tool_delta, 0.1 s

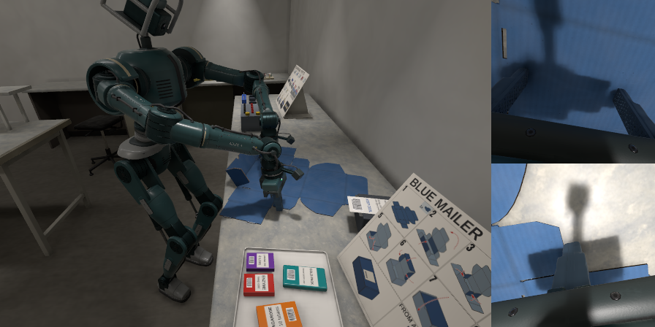R 92 538 691, 17 98 -6, -35 0 -94, 0. L 78 536 940, 1 100 -1, -37 0 -93, 110. Base. Camera 551, -2 47 88, 100 4 0

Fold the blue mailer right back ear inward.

R503494497 L497499513500499501501
